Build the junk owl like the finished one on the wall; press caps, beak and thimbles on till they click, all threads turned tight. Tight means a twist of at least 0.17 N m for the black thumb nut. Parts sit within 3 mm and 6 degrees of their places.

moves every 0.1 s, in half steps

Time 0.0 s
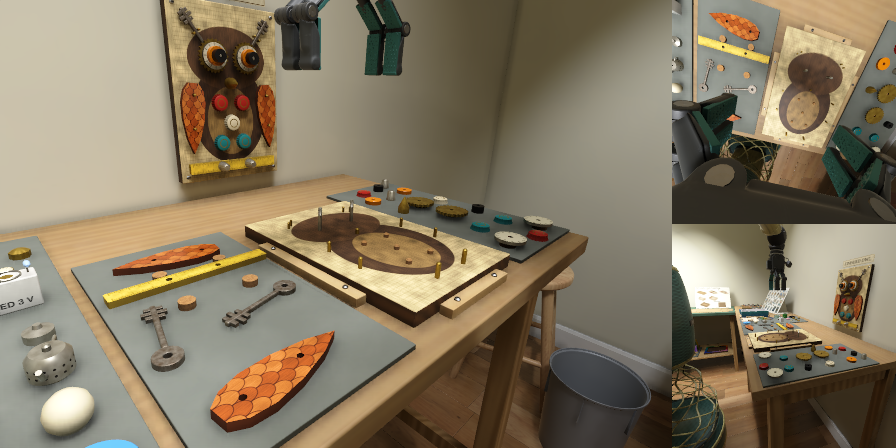C520 R505498363499600500574501568112e623412364

R500500500500500500460
R495504491500496500460
R485510479500488500460
R469520458500474500460
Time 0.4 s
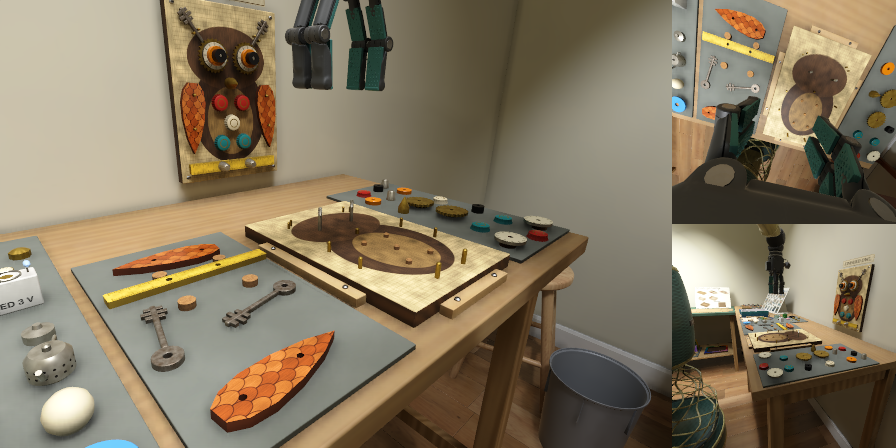C520 R503499360499600500569501572071e621412364

R454530437500460500462e445508508
R446538425500450500500e431514511
R445542422500446500500e425516511
R446544425500446500500e424518508
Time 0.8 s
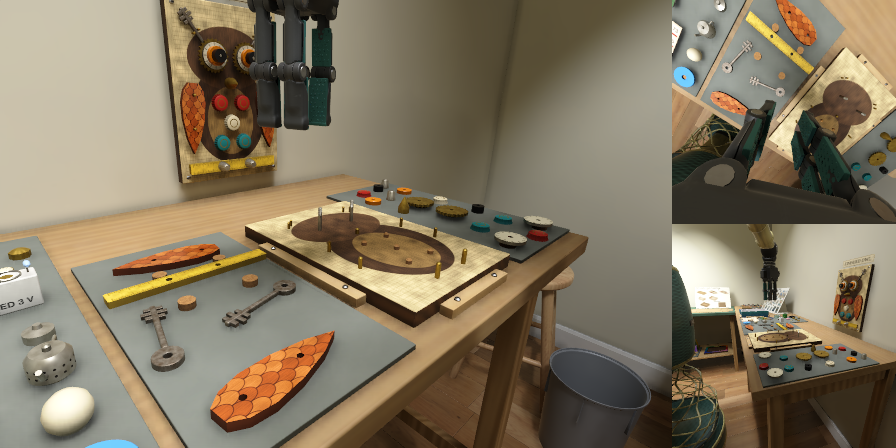C520 R493507346500600500542500591033e607414365

R446546425500448500500e422522508
R446550425500446500500e420526507
R448552426499446502500e419528504
R451556429499446502500e419530504
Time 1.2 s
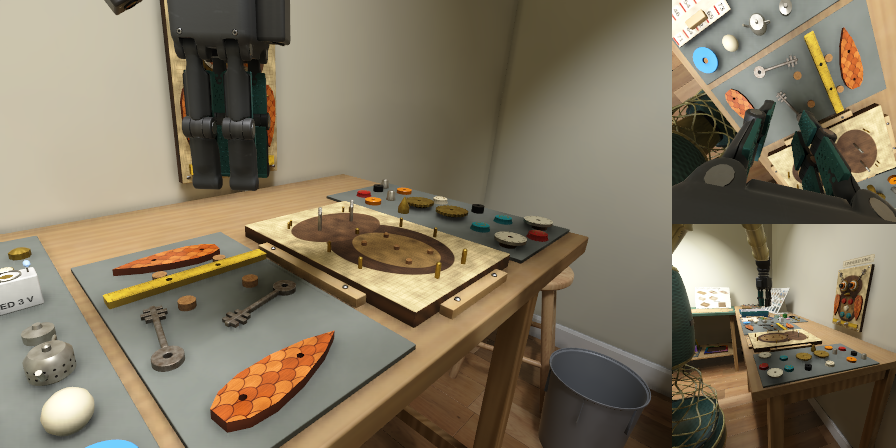C520 R480519328500600500498500600034e588419366

R454560432500446500500e417536504
R457566440498448499500
R462570448497452501500
R474564464499460502500
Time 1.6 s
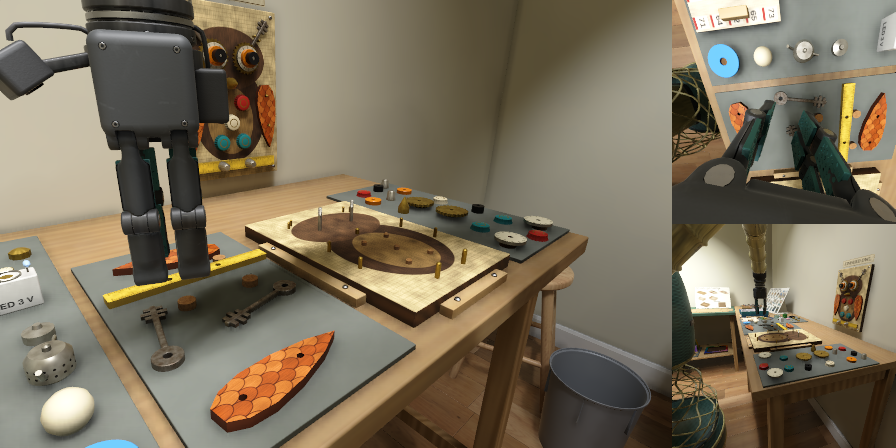C520 R471533315500600500460500592034e571427367

R485550479499470502500e462532509
R493534491499480502500e480526512
R499524497500486500500e490516509
R501514498500492500500e494510504
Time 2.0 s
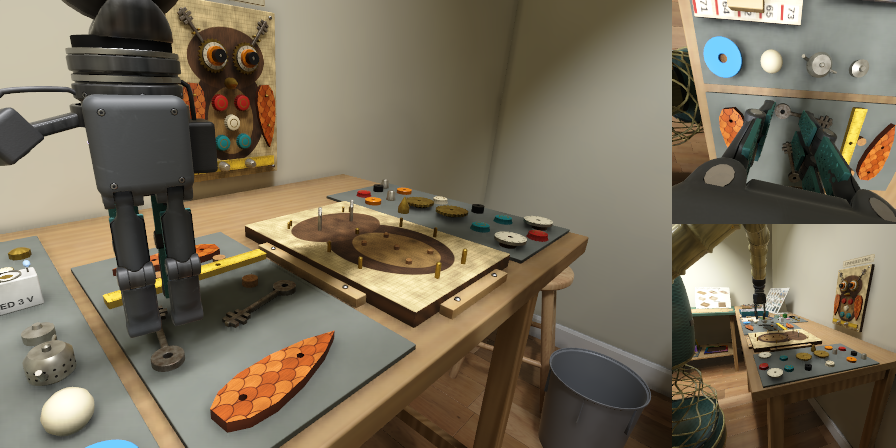C520 R470541313500600500447500585034e565433368

R499508497500496500500
R500504500
hold
hold
hold
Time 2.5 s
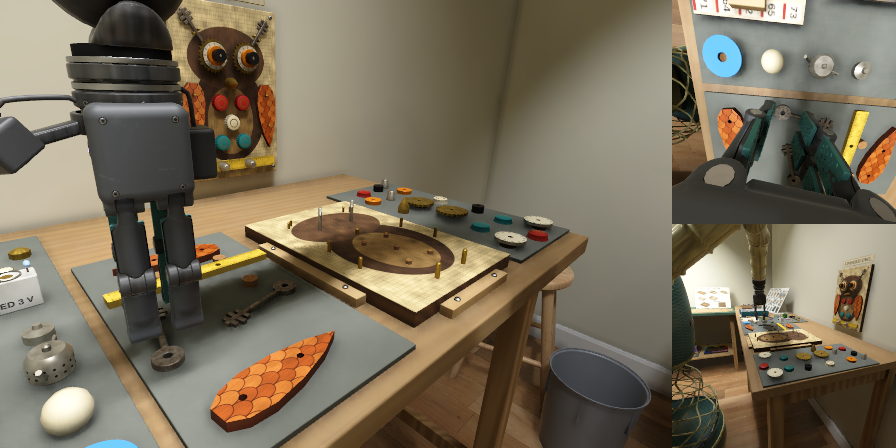C520 R470541313500600500447500585034e564433369

hold
R501514498
R501528496
R501538498499498502500
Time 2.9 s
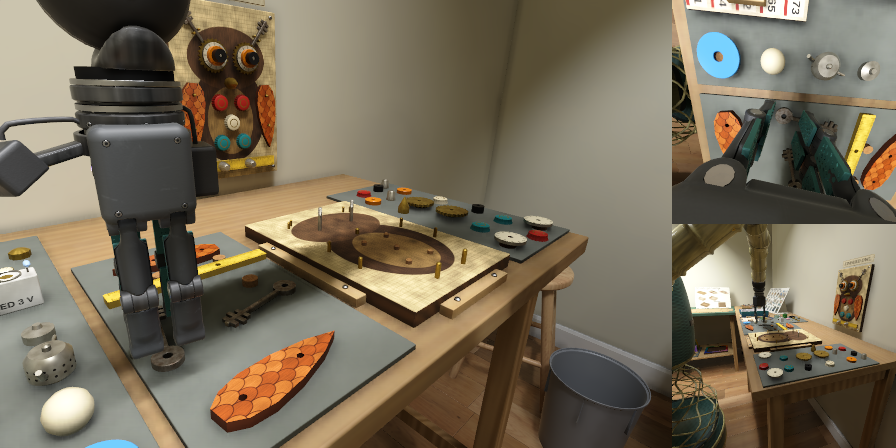C520 R470545313500600500446500584034e563434368

R500540500e486520507
R502532501e488518508
R500520500
R501508498
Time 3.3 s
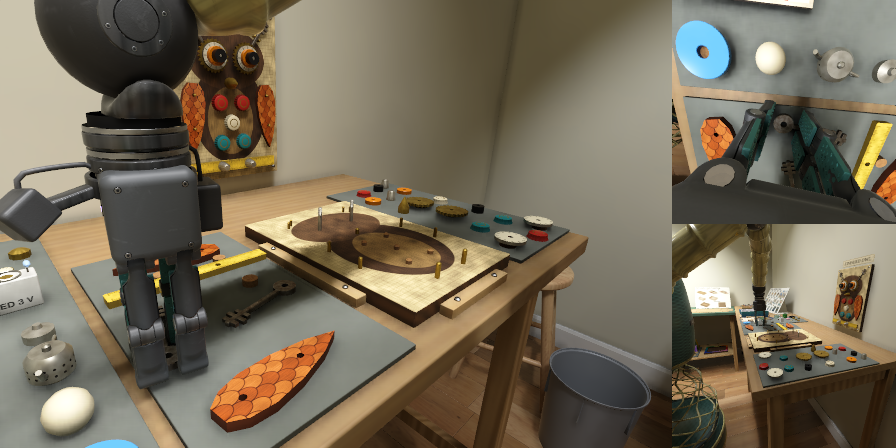C520 R470551313499600499446500584034e561437370

hold
R500500500
R500500500500500500466
hold
hold
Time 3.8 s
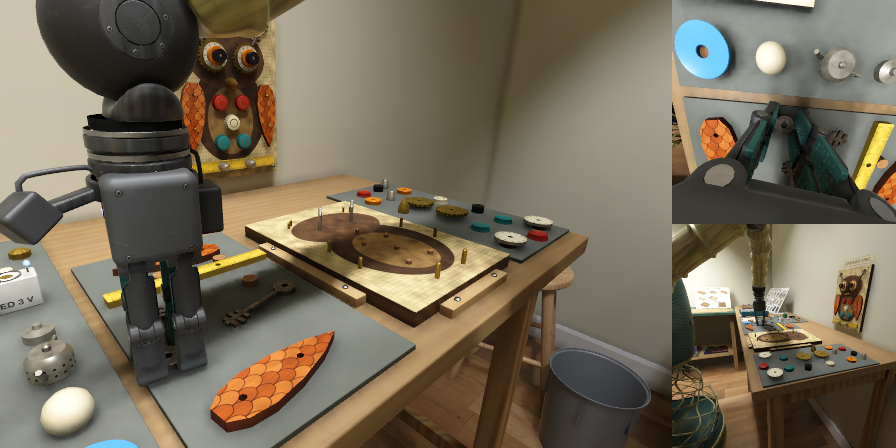C520 R470552313499600499446500584021e560437370

hold
hold
hold
R500482500
R501462503500502500500
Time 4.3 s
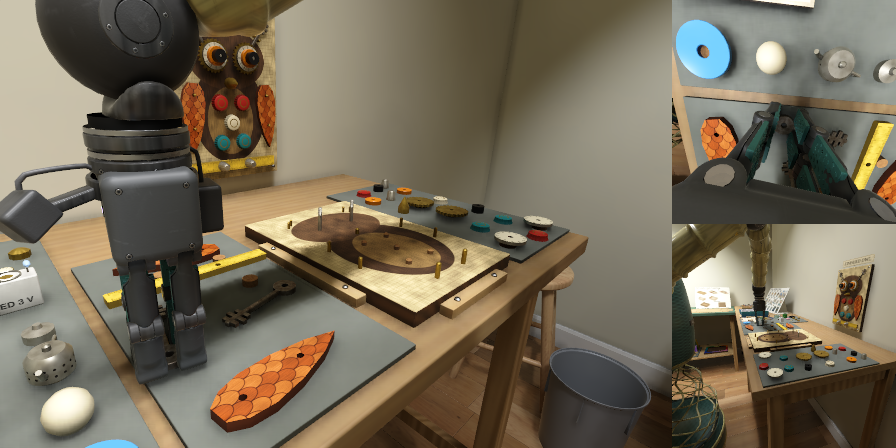C520 R470550313499600499446500584020e561437370

R511438522500506500500e541478505
R521428545500510500500e562476516
R534440567500514500500e576484526
R540462583501514498500e580494532
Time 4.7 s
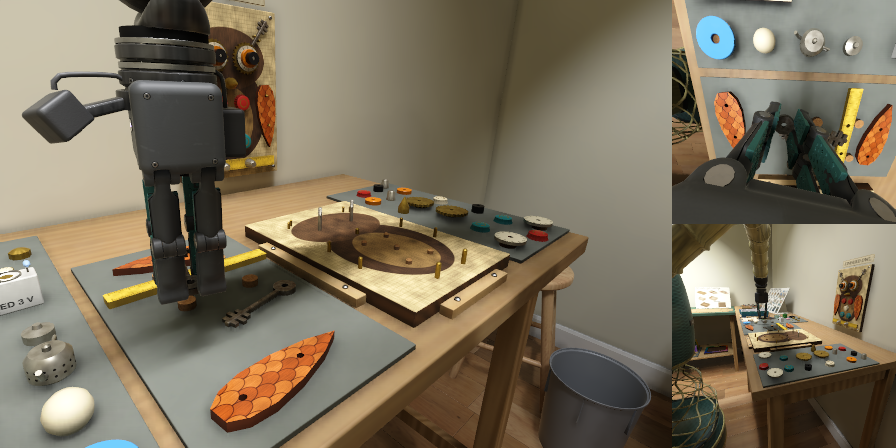C520 R475537322499600499452500588020e574432373

R546480591501514498500e579502534
R547490594501512498500e577506533
R547496592500512500500e575508532
R547500594500514500500e573512529
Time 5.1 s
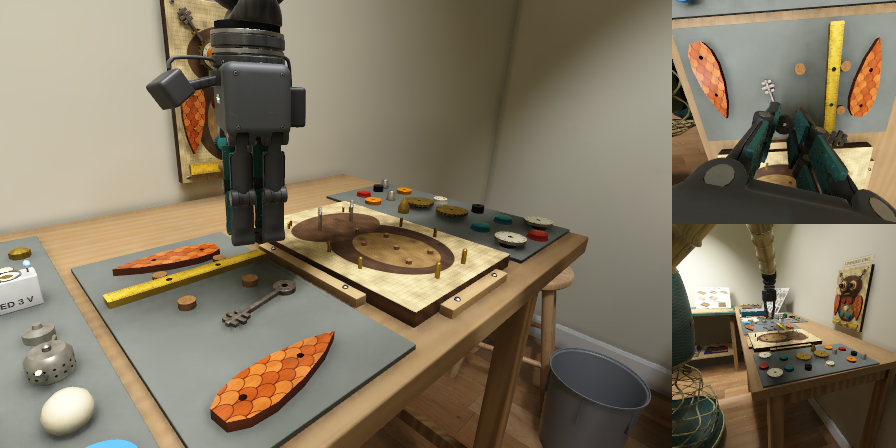C520 R483534340499600499460500591020e591434380

R547500594501514498500e571514526
R547500594503512499500e570516524
R547498594503512499500e569516521
R547498594501514498500e565516519
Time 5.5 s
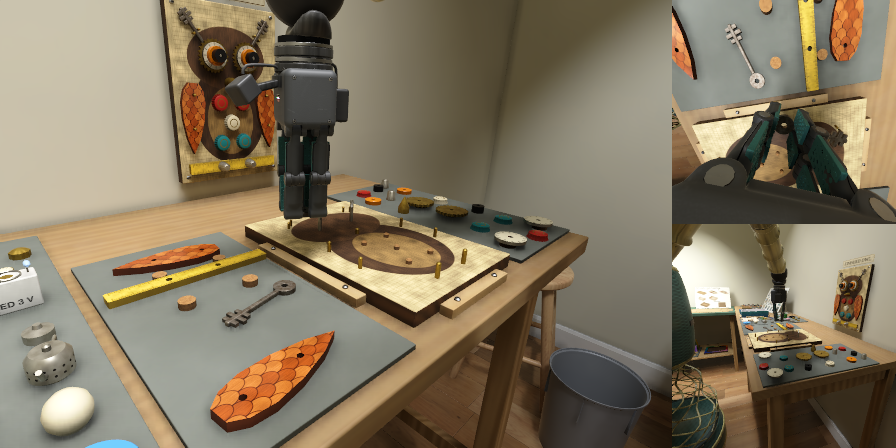C520 R495534363499600499470500595020e607437386

R546500596500514500500e564518517
R544500595502512501500e561520515
R544502589503512499500e555520513
R541504581501512498500e546518510
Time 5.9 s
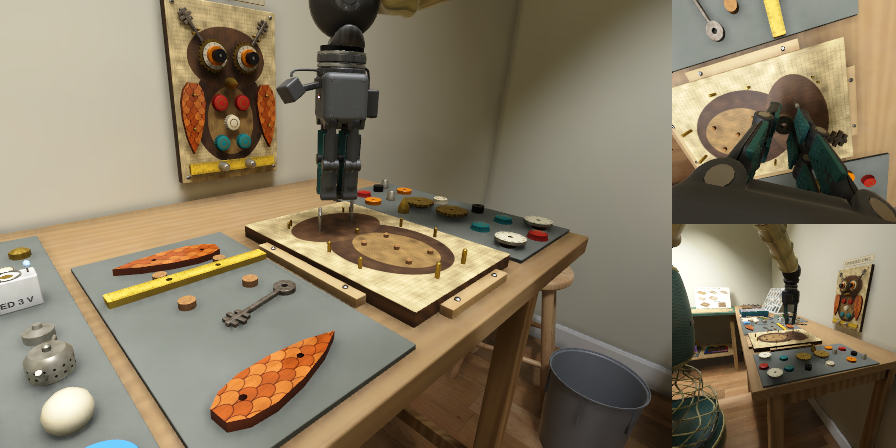C520 R505534384499600499480501598020e621442390

R531506564501510498500e534514507
R521506545503506499500e521510506
R513506527503504499500
R507508514
